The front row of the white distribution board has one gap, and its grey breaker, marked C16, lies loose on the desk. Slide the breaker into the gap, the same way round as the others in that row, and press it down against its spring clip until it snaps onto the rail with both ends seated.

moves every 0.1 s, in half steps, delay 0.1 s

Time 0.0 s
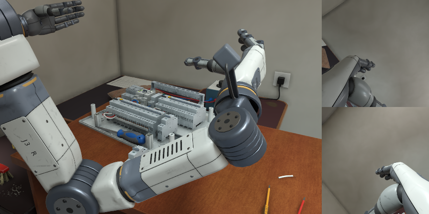C524 R525530384460490591588467535096t515488623i521606624m504606625r487607622l472604602e466577342 L438518461598482502502504400096t515512623i521394624m504394625r487393622l472396602e349577413

hold
Rm500498500
Ri498500500m500481499r500489501l500498501
Ri496500500m500456485r500458494l502476507
Ri495500500m502444462r502436467l506446496
Rm502457456r503448447l507438468
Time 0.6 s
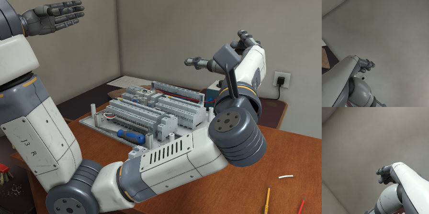C524 R525530384460490591588467535087t515488623i518605624m504574618r487579621l473591608e466577342 L438518461598482502502504400096t515512623i521394624m504394625r487393622l472396602e349577413

Ri498500500m502481467r502476454l504461454
Rr501496475l502487462
Rm500499493r500500493l500501483
Rt500501500i499499500m500500496r500500496
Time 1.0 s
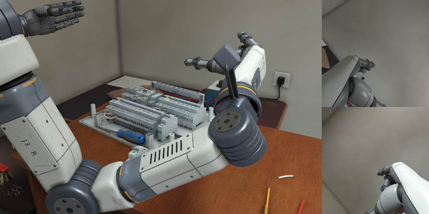C524 R525530384460490591588467535072t515488623i516605624m506544578r490540569l478539563e466577342 L438518461598482502502504400096t515512623i521394624m504394625r487393622l472396602e349577413

R493508504493498496500t500511501i499489501l501500498
R480522512482496488500t500512501r500500499
R466540520469496480500t500515501i500485501
R454554528459494472500t500513500i500488500
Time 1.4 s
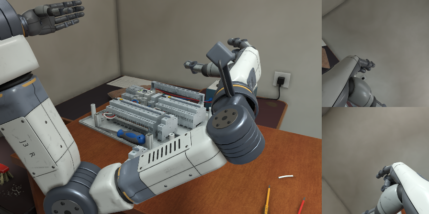C524 R522534386458501591585465540056t515498624i515595625m506544575r490540566l479539560e465577340 L438518461598482502502504400096t515512623i521394624m504394625r487393622l472396602e349577413

R447562534454492470500t500508501i501492501m500500499r500500499l500500499
R444566537451492468500t501523498i502477498m500500497r500500497l500500498
R444566537449492469500t500510500i500491500m500500499r500500499l500500499
R444564537451492468500t501521497i501481497m500500497r500501498l500500498
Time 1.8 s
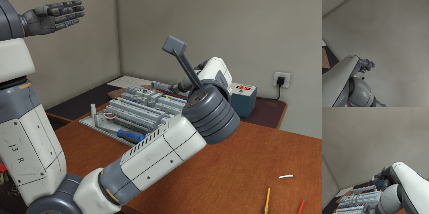C524 R511549393458542581574464557028t516516624i516575625m506544573r490540565l479539559e461578334 L438518461598482502502504400096t515512623i521394624m504394625r487393622l472396602e349577413

R444564537451492468500t499490500i499512500m500500502r500500502l500500501
R442566537451492468500
R444562537452492470500m500500502r500500502e491500490
R446562538452492470500
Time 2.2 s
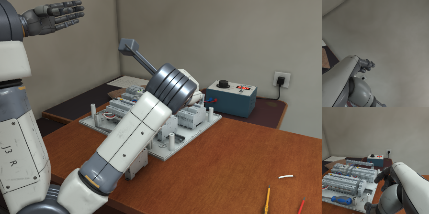C524 R498565401468577556562473573035t515513624i515582625m506544574r490540566l479539559e457578328 L438518461598482502503504400096t515512623i521394624m504394625r487393622l472396602e349577413

R446562538451492468500
R448560536453492468500
R455552532456494471500
R462544527462494476500
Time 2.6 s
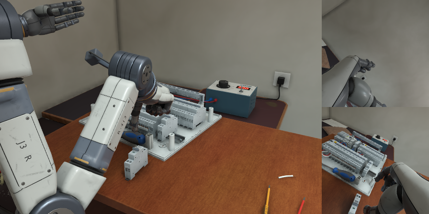C524 R487579407486597522553488584040t515509624i515584625m506544574r490540566l479539560e458578329 L438518461598482502503504400096t515512623i521394624m504394625r487393622l472396602e349577413

R471532521471496479500
R479524514479496485500
R488514508487498491500
hold
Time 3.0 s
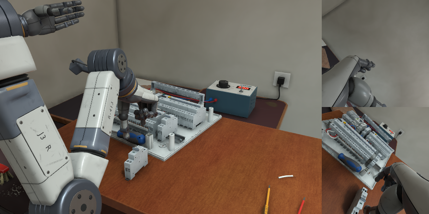C524 R482586411499600501549499587040t515509624i515584625m506544574r490540566l479539560e462578335 L438518461598482502503504400096t515512623i521394624m504394625r487393622l472396602e349577413

hold
R500504500t500501500i500499500
R501518496
R504534491
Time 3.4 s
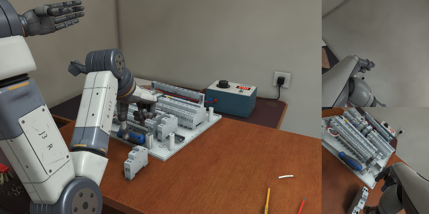C524 R482587411500600500549500587039t515510624i515584625m506544574r490540566l479539560e462578336 L438518461598482502502504400096t515512623i521394624m504394625r487393622l472396602e349577413

R504548491
R502554493
R501546496
R499532498
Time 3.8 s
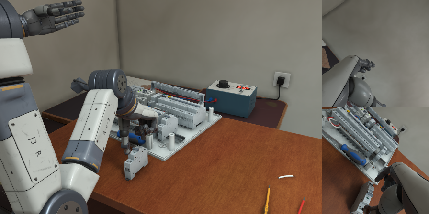C524 R483597409500600500549500587038t515510624i515583625m506544574r490540566l479539560e458578329 L438518461598482502502504400096t515512623i521394624m504394625r487393622l472396602e349577413

R500520500
R500514500
hold
R500502500
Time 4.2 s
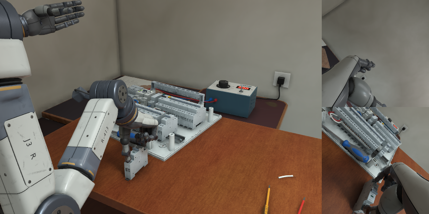C524 R483602409500600500549500587038t515510624i515583625m506544574r490540566l479539560e456578326 L438518461598482502502504400096t515512623i521394624m504394625r487393622l472396602e349577413

hold
hold
Rt500505500i500494500
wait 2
Rt500504500i500496500
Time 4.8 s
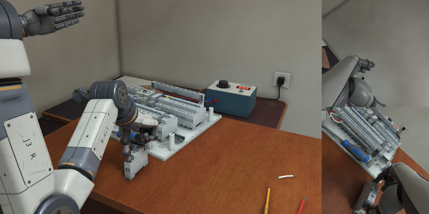C524 R483602409500600500549500587032t515514624i515578625m506544574r490540566l479539560e456578326 L438518461598482502502504400096t515512623i521394624m504394625r487393622l472396602e349577413

Ri500496500
Rt500503500i500496500
Rt500504500i500496500
Rt501507500i501494500
Rt502524495i503477495m500500498r500500497l500500498
Rt504539487i505462486m500500497l501500497
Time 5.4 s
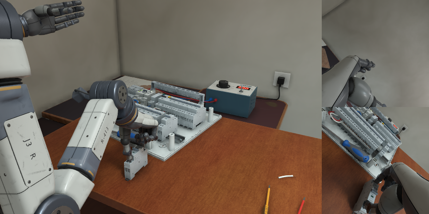C524 R483602409500600500549500587027t515517624i515575625m506544574r490540566l479539560e456578326 L438518461598482502502504400096t515512623i521394624m504394625r487393622l472396602e349577413

Rt505544482i506458481m500500497r500500497
Rt505545482i506456480m500500497r500500497l501501497
Rm500500497r500500497
Rm500500497l501500498
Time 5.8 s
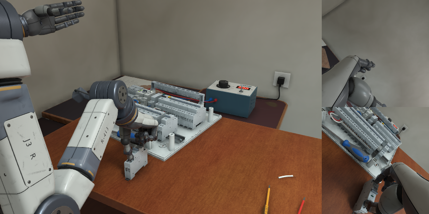C524 R483602409500600500549500587023t515520624i515574625m506544571r490540563l479539557e456578326 L438518461598482502502504400096t515512623i521394624m504394625r487393622l472396602e349577413

Rm500500497r500500497l500500498
hold
R498492501i508455480m500500497r500501497l500500498
R499476502499500498500
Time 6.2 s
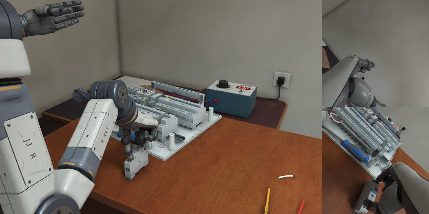C524 R483601409500600500549500587023t515521624i515574625m506544567r490540559l479540554e456578326 L438518461598482502502504400096t515512623i521394624m504394625r487393622l472396602e349577413

R499456504504502493500m500500497l500501498
R497440505510506485500
R495432510517508479500t504543482m500501498r499501499
R496434516522510475500
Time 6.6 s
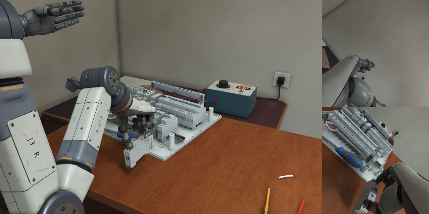C524 R483591410508600505551491585023t515521624i514574625m506544564r490541557l478541552e457578328 L438518461598482502502504400096t515512623i521394624m504394625r487393622l472396602e349577413

R499440527523510473500
R505446538523512473500r500501499l500501499
R514452556520512476500
R523464579515512479500e514506577
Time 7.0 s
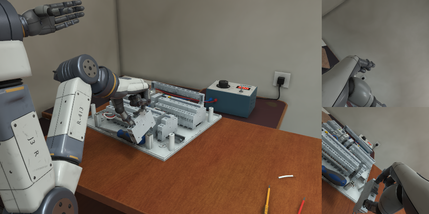C524 R484578418529594520554467577024t515521624i514574625m506545563r490542556l478541551e454580332 L438518461598482502503504400096t515512623i521394624m504394625r487393622l472396602e349577413

R530476598506510484500e536496596
R535488600496508493500e549482607
R537498602487506499500e554468607
R542508602483504505500e557452606
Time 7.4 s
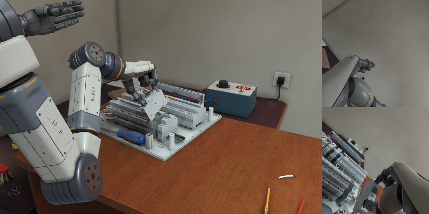C524 R491574438539590519556461573024t515521624i514574625m506545563r490542556l478542551e460579352 L438518461598482502503504400096t515512623i521394624m504394625r487393622l472396602e350577413

R539514593483504507500e551448590
R534516576485502506500e540450568
R524514554489500505500e524462547
R514512535e514476527
